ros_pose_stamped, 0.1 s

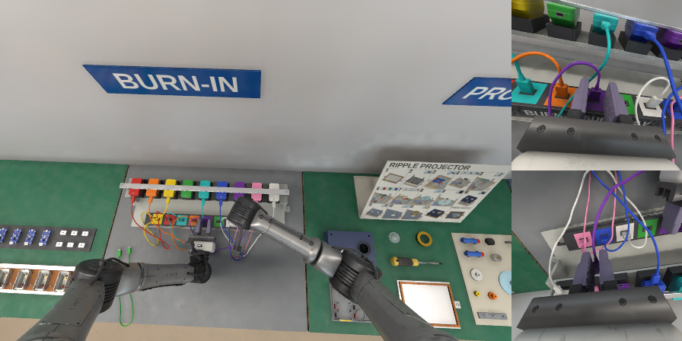R 327 34 153, -1 0 -100, 5 100 0, 11. L 337 198 64, 100 -5 -8, -5 -100 0, 26. Base. Head 0 69. Camera 216 0 942, 36 0 -93, 0 -100 0
right_pose: {position: {x: 0.3274, y: 0.0341, z: 0.1533}, orientation: {x: -0.027, y: -1.000, z: -0.001, w: 0.003}}
right_gripper: {position: 0.0114}
left_pose: {position: {x: 0.3367, y: 0.1982, z: 0.0638}, orientation: {x: 0.735, y: -0.019, z: 0.678, w: 0.015}}
left_gripper: {position: 0.0259}
base: {forward: 0.0000, left: 0.0000, turn_left: 0.000}
head: {pan: -0.001, tilt: 1.199}

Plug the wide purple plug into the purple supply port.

right_pose: {position: {x: 0.3269, y: 0.0345, z: 0.1532}, orientation: {x: -0.027, y: -1.000, z: -0.001, w: 0.003}}
right_gripper: {position: 0.0004}
left_pose: {position: {x: 0.3028, y: 0.2003, z: 0.0729}, orientation: {x: 0.763, y: -0.018, z: 0.645, w: 0.016}}
base: {forward: 0.0001, left: 0.0001, turn_left: 0.000}
